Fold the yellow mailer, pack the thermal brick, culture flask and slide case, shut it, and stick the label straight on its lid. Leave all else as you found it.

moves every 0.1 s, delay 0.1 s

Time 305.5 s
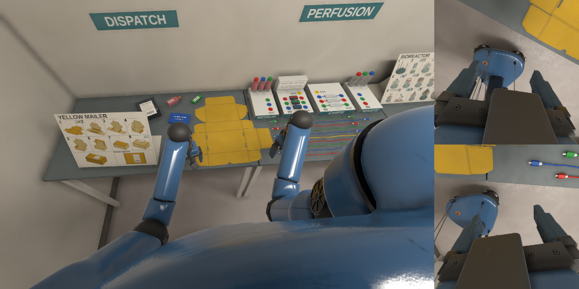C559 R572686353500600500594500533094e549651280 L467683338500600500594500533094e450645263

hold
B502499498
B507497493
B513494486
B519491479
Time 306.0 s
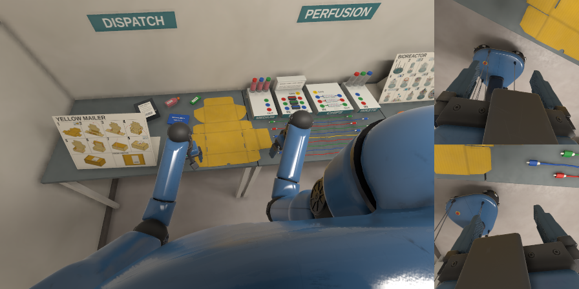C559 R572686354500600500594500533094e549651281 L467683339500600500594500533094e450645263

B525488473
B530486468
B532484464
B533483462
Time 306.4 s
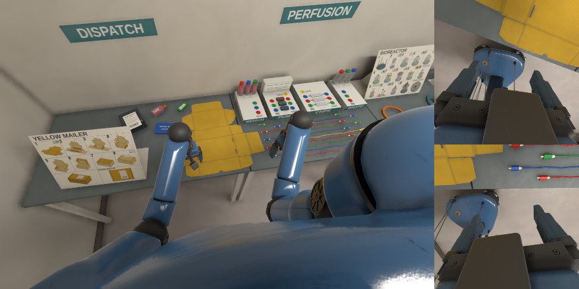C559 R572686353500600500594500533094e548651279 L467683338500600500594500533094e450645260

B534483462
B534484463
B531485465
B528486468
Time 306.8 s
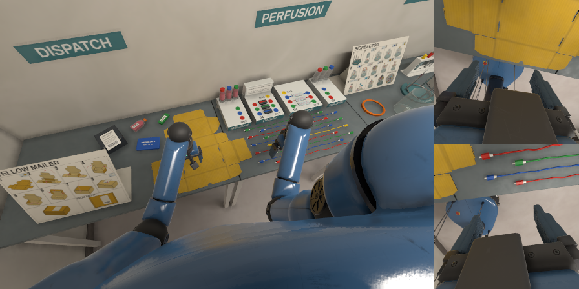C559 R572686353500600500594500533094e548651279 L467683338500600500594500533094e449645260

B525488472
B520491478
B513494485
B506497492
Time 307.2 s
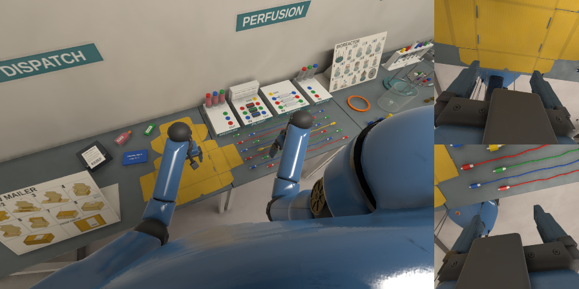C559 R572687353500600500594500533094e548651278 L467684338500600500594500533094e449645261

hold
hold
hold
hold
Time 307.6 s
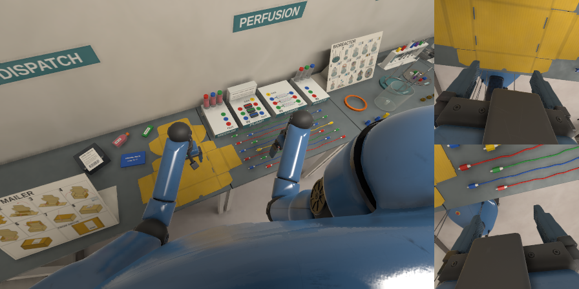C559 R572686354500600500594500533094e549651281 L467683338500600500594500533094e450645264

hold
hold
hold
hold
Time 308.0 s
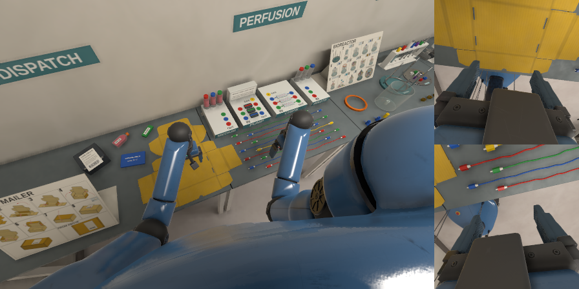C559 R572686353500600500594500533094e549651280 L467684338500600500594500533094e450645262

hold
R500502499 L500502499
R500509500e500509500 L500509500e500509500
R500516500e500517500 L500516500e500517500
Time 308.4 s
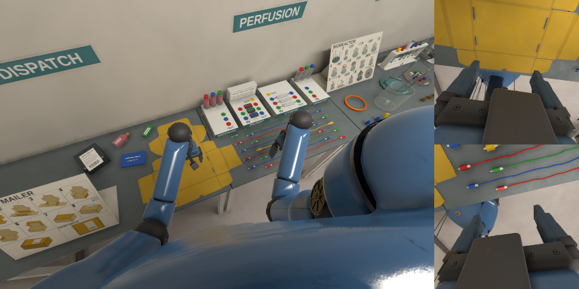C559 R572687354500600500594500533094e549650280 L467684338500600500594500533094e450645263

R500517500e500520501 L500517500e500520501
R500513501e500515501 L500513501e500515501
R500506500 L500506500
hold
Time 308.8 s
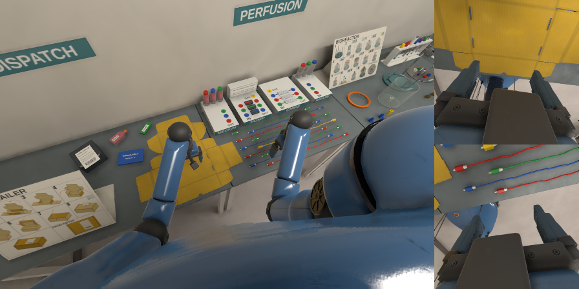C559 R572686353500600500594500533094e549650280 L467683338500600500594500533094e450645263

hold
hold
hold
R487504498500499500460 L490504492500500500460
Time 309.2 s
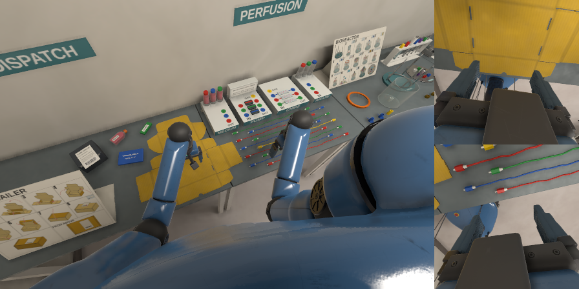C559 R572686353500600500594500533094e549651280 L467683338500600500594500533094e450645263

R473507495500499500460 L478509482500499500460
R459510492500499500460 L467513471500498499460
R449512489500498501500 L459515464500498499460
R445514488500497501460 L456517462500498500460
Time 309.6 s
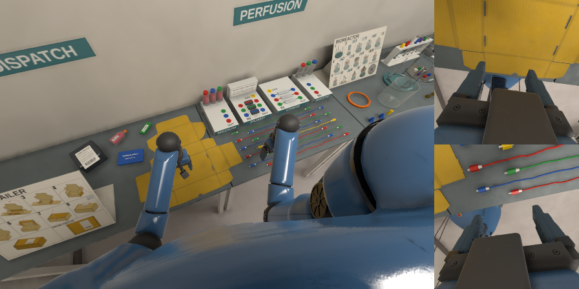C559 R558690351500600500594500534083e546651275 L456688329501600500594499535067e446648254

R445515489500498501460 L456518462500498500460
R446517490500498501460 L457518462500498500460
R447520490499497502460 L458520464500498500461
R454528491499498502467 L464530469500498500500
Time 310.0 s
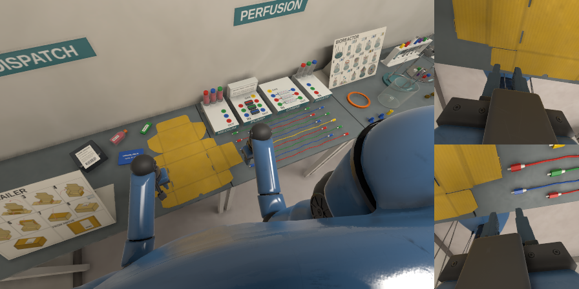C559 R535697346500600500593500538025e544652269 L437696312502600500593498538017e442652236

R463536492500499501500 L473539475
R477535494 L486538486500499501500
R489527497 L496530496
R496516500 L500516500
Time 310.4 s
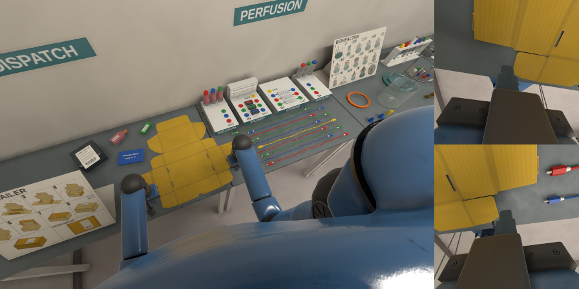C559 R521711343499600499592501539000e544652267 L428711304502600500592498539000e443652226

L501505500
hold
hold
R499511498 L502511501
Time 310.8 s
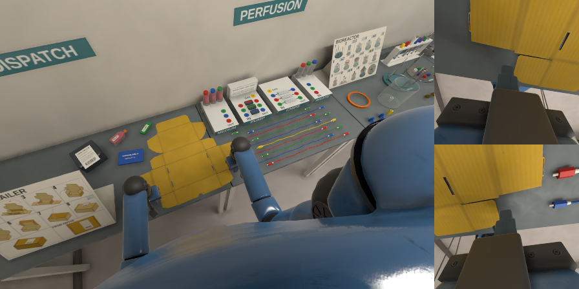C559 R520714343498600499592502539000e543652267 L427714303502600500592498539000e443652225

R498521498 L504521502
R497518499 L504518502501500500500
R496510499 L503509502
R495504498 L504504502
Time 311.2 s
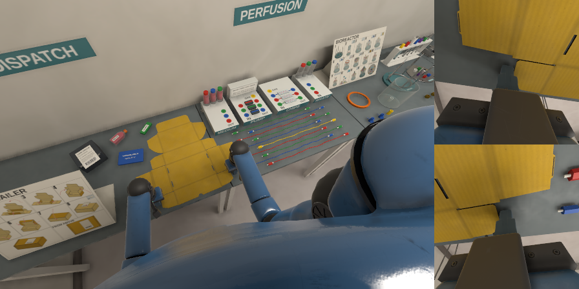C559 R519721343498600499592502539000e543652267 L429721304502600501592498539000e443652226

R495501497 L505500502
R496500497 L505499501
R496500497 L504499501
R495498497 L502498502
